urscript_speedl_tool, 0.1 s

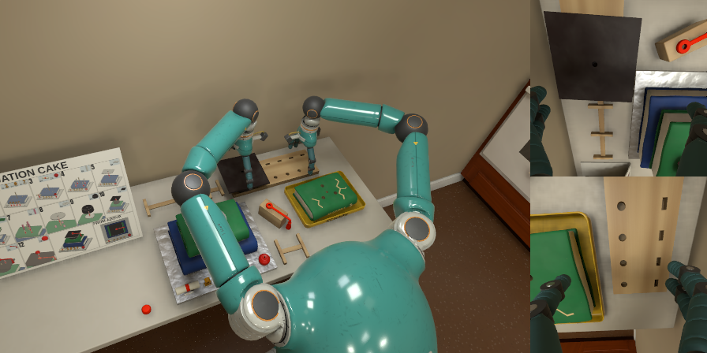R 242 1026 977, 1 100 1, -41 -1 91, 117, tips 0 -68 146, 12 66 147, -12 66 147. L 23 979 870, -1 100 -1, 38 -1 -92, 126, tips 0 89 137, 12 -88 138, -12 -88 138. Base. Camera 1133, 8 76 65, 99 -11 0

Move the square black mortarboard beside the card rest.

speedl(in_tool([0.000, 0.000, 0.000, 0.00, 0.00, 0.00]), a=5) # right
rq_move(18) # right
set_thumb([0.000, 0.000, 0.000]) # right
set_index([0.000, 0.000, 0.000]) # right
set_middle([0.000, 0.000, 0.000]) # right
speedl(in_tool([0.097, -0.111, 0.118, 0.00, 0.00, 0.00]), a=5) # left
rq_move(0) # left
set_thumb([0.000, 0.000, 0.000]) # left
set_index([0.000, 0.000, 0.000]) # left
set_middle([0.000, 0.000, 0.000]) # left
set_base([0.000, 0.000, 0.00])
